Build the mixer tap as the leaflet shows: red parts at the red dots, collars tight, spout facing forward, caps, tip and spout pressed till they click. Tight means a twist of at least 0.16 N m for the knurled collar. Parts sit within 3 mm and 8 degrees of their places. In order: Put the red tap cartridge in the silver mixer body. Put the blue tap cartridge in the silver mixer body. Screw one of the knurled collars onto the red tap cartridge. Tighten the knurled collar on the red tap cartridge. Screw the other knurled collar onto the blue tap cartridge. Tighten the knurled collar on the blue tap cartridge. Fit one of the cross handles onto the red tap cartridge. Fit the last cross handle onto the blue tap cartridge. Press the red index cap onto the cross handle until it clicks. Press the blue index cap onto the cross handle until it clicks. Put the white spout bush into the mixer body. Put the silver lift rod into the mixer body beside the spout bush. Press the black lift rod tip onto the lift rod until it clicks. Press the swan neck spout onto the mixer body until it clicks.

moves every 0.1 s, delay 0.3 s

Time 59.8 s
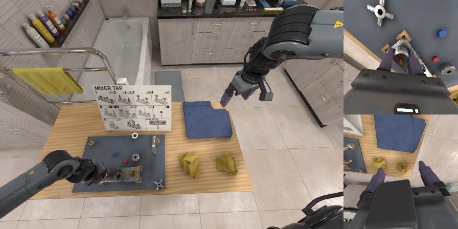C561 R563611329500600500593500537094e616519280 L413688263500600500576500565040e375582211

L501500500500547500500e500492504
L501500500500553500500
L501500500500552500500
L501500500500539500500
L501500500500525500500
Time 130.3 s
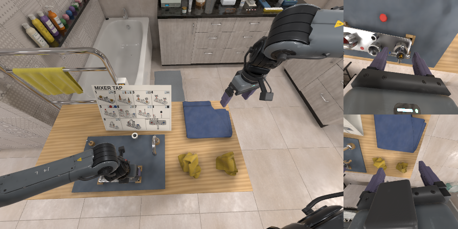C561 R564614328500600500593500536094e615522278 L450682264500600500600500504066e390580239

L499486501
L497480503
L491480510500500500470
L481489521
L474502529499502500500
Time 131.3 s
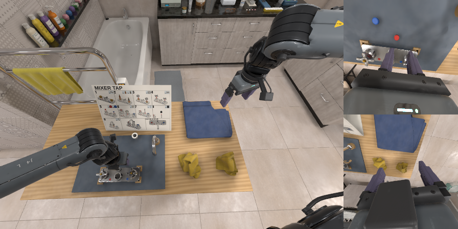C561 R564614328500600500593500536094e615522278 L437679279500600499600500497036e387576237

L499513501
hold
hold
hold
L500505500
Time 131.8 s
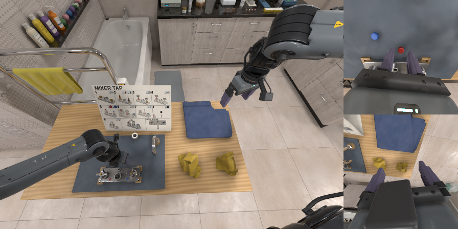C561 R563611329500600500593500537094e616519280 L435687281500600500599500487036e390578238

L500510501
L501512500
L501512500
L500510500
L500506500500500500464
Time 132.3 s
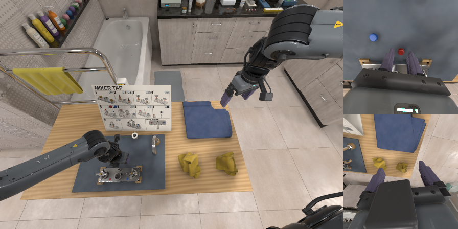C561 R563611329500600500593500537094e616519280 L435690281500600500599500488036e391580238

hold
hold
hold
hold
hold
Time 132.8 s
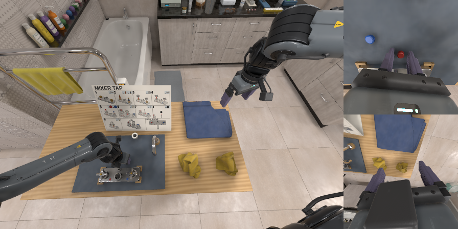C561 R563611329500600500593500537094e616519280 L435693281500600500599500488023e391582238

L500499500
L500491500500501500500
L498481499500503500500
L491467494500508500500
L483458486499514500500
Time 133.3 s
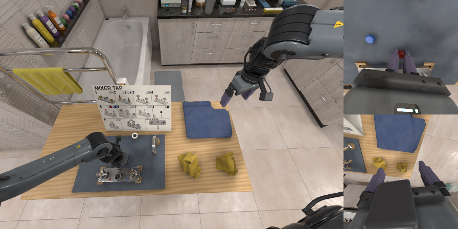C561 R564611329500600500593500537094e616519280 L435692281500600500599500487017e391581238

L471460476499520500500
L463469469500524500500e473474457
L462480468499523500500e476480456
L468490473499520500500e483488463
L480500482499513500500e491498478
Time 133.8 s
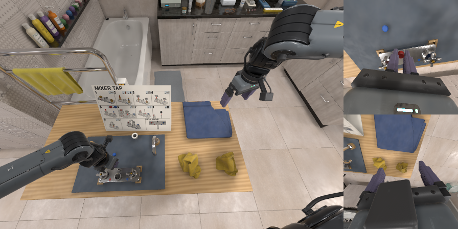C561 R564611328500600500594500535094e615519278 L422672272500600501590500457017e378567225

L490506492500506501500
L496507497500503501500
L498502499500501500500
hold
hold
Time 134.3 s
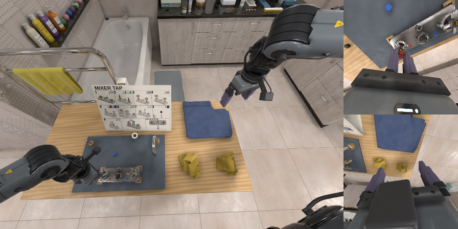C561 R564614328500600500593500536094e616522278 L413674263499600500579500438017e374568213

hold
L500503501
L501505501
L501506500
L500505500
L500505500
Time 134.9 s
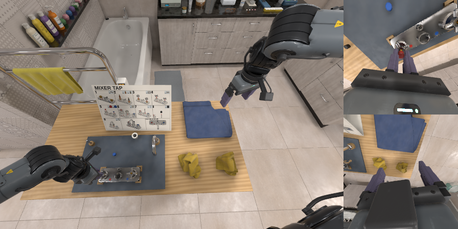C561 R565611329500600500593500536094e617519279 L414673264500600500579500438017e376566214

L500505500
L500506500
L500506500
L500505500
L500505500
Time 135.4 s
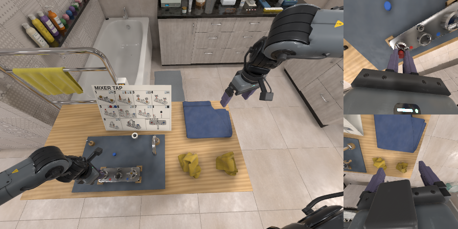C561 R564614328500600500593500536094e615522278 L413678263500600500579500438017e374570214

L500507500
L500508500
L501500500
hold
hold
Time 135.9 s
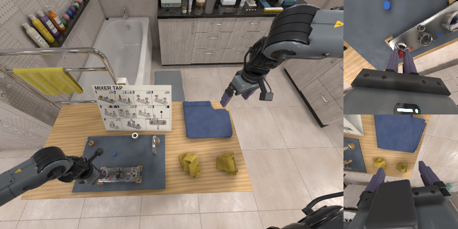C561 R565611329500600500593500536094e617519279 L414677264500600500579500438017e376568216

hold
hold
hold
L500500501500500500513
hold
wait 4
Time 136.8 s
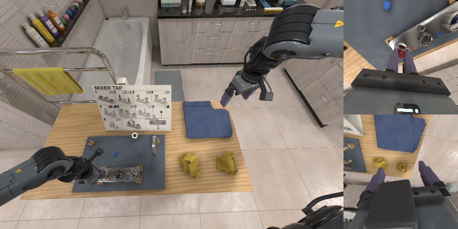C561 R565611329500600500593500536094e617519279 L414677264500600500579500438017e376568216

hold
L500494499
L500487500
L501484506500501500500
L503485514500502500506
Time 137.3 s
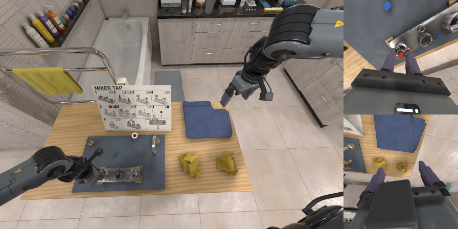C562 R564614328500600500593500536094e615522278 L413679263500600500579500438030e374570214

L505493527500504500500
L507504540500506500500
L508515546500507500500
L508523545500507500500
L506527533500506500500e521514533
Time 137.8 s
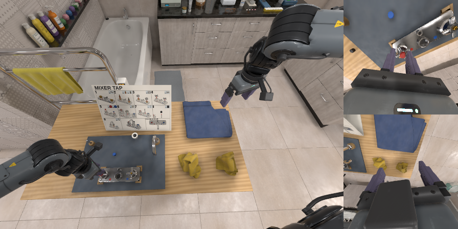C561 R565611329500600500593500536094e617519279 L416670273500600500576500435035e380565224

L504529521501505500500e516514521
L501524509501504500500
L500516503
L499507501
hold
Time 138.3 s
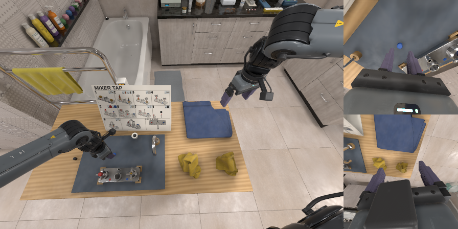C561 R564614328500600500593500536094e615522278 L417686290500600500568500427036e388575238

hold
L500505499
L500510499
L500513500
L499512501
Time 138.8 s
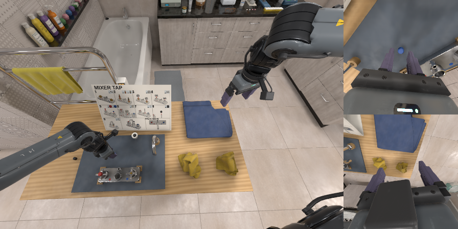C561 R565610329500600500593500536094e617519279 L419686292500600500567500426036e390574239

L500509500
L500506500500500500464
hold
hold
hold
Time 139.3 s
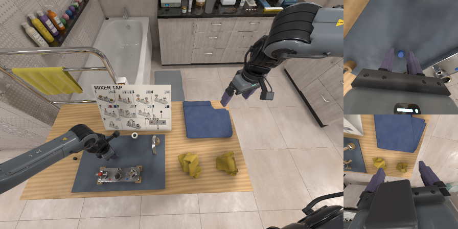C561 R564613328500600500593500536094e615521278 L417695291500600500567500426036e390580239

hold
hold
L500499500
L501491500
L502482499
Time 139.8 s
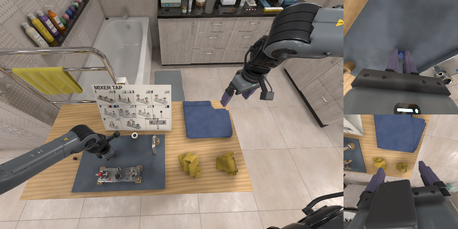C561 R565610329500600500593500536094e617519279 L419693292500600500567500426017e391577240

L508470494
L517462485
L529464476
L539472468
L545479464e502490502
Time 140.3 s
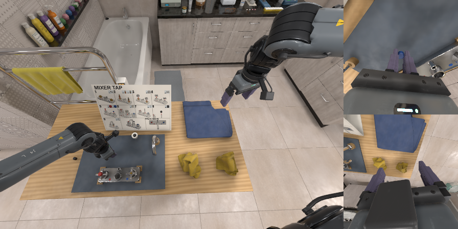C561 R564613328500600500593500536094e615521278 L420685289500600501567501426017e387573236

L545485464e507493508
L540491469e508498510
L533497473e509503511
L521502483e507505509
L511508491e506506507
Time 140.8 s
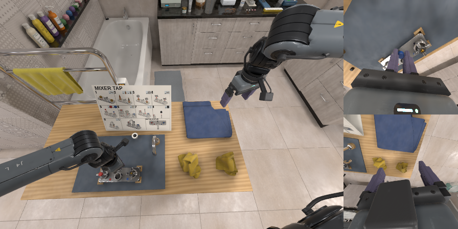C561 R563612329500600500593500537094e616520280 L442671271500600500568501427017e388567236

L504507497
L501502499
hold
hold
L500501500
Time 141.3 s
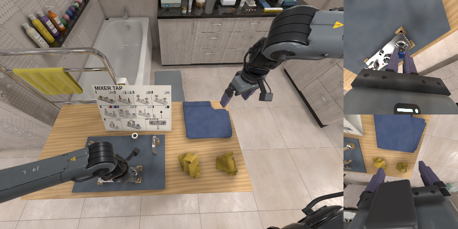C561 R564611328500600500594500535094e615519278 L450672265500600500567500426017e389568241

L500503501
L500505501
L500505500
L500505500
L500506500
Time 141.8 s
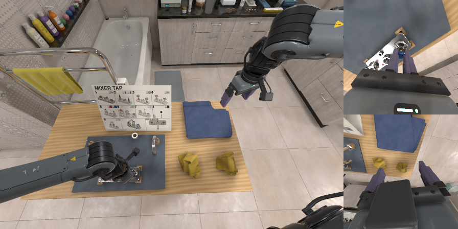C561 R563611329500600500593500537094e616519280 L450673264500600500568500427017e391569240

L500506500
L499505500
L499505500
L500505500
L500506500
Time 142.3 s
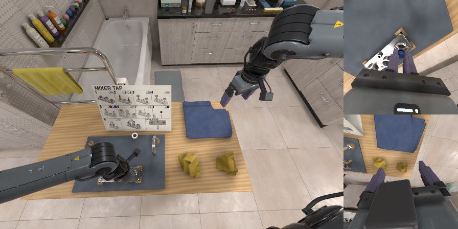C561 R563611329500600500593500537094e616519280 L450676264500600500568500427017e391571240

L500507500
L500508500
L500500500
hold
hold
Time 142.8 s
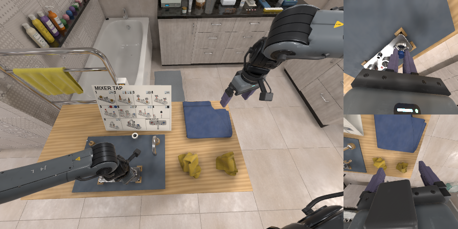C561 R563611329500600500593500537094e616519280 L450677264500600500568500427017e391572240

hold
hold
hold
L500500501500500500513
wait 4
L500500500
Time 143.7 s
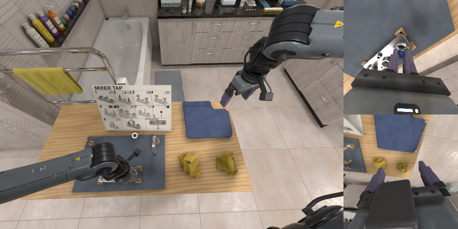C561 R563611329500600500593500537094e616519280 L450677264500600500568500427017e391572240

L500499499
L500492499
L500484502500500500524
L499481511500499500500
L498483523500498500500
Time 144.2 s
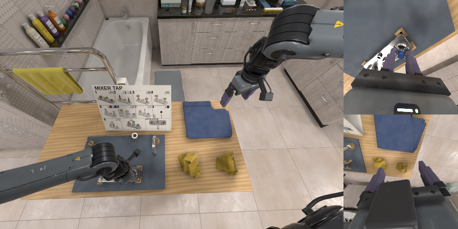C561 R564611328500600500594500535094e615519278 L449676265500600500567500426030e390570242

L496491540500497500500
L494499553500496500500
L494504559500495500500
L494507561500495500500e525503524
L494509561500495500500e530504526
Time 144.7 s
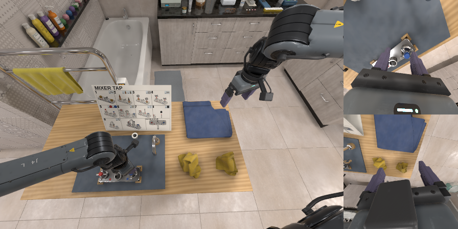C561 R563611329500600500593500537094e616519280 L449669278500600500571500429054e395567244

L494511558501495500500
L495518547501495500500
L497523534501496501500
L498522518501497501500
L499517506
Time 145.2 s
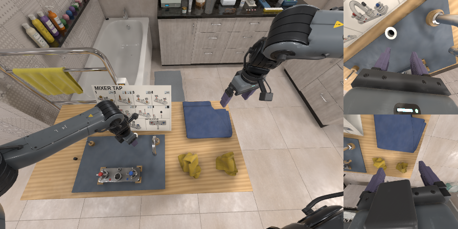C561 R564611328500600500594500535094e615519278 L445674311501600500576499435054e410571258

L499510501
hold
hold
hold
L499505500
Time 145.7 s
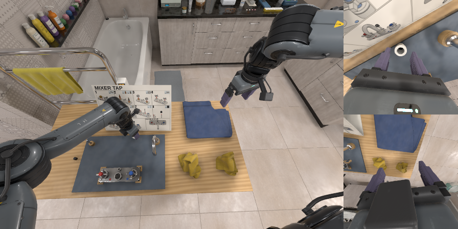C561 R565611329500600500593500536094e617519279 L446683318500600500579500438054e418577261

L499509500
L500512499
L500511500
L500508500
L500505500500500500460
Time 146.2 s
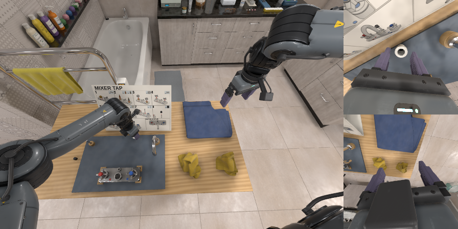C561 R564614328500600500593500536094e615522278 L444688317500600500579500439054e417582260

L501503500500500500460
L501501500500500500460
L500500500500500500460
L499500500500500500464
hold
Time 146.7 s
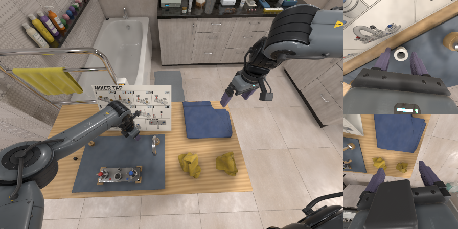C561 R565611329500600500593500536094e617519279 L446689318500600500579500439041e419581261

L500498500
L500491500500499500500
L499483497500496500500
L497475486500485500500
L493471472500472500500
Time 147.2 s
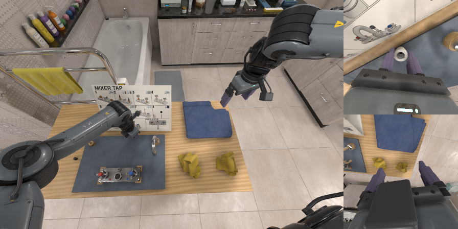C561 R565611329500600500593500536094e617519279 L446687318500600500579500439035e418580261

L489476458499461499500
L488484447499454499500
L487490441499452500500e458502463
L486493441499451500500e463502462
L486494441499450500500e468495463
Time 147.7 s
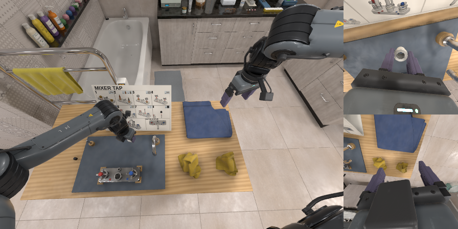C561 R564614328500600500593500536094e616522278 L441678303500600500599500483035e397578247

L487496442499451500500e471493462
L489499450500456500500e477500465
L491504460499462500500e483505471
L494508475499475500500
L497510487500488500500
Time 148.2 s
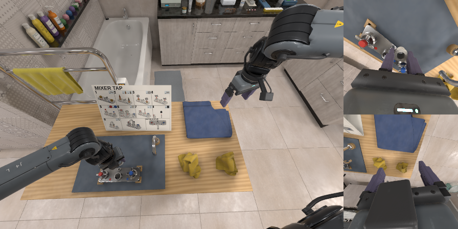C561 R563611329500600500593500537094e616519280 L434671271500600501572500570035e381575225

L499507495500496500500
hold
hold
hold
hold
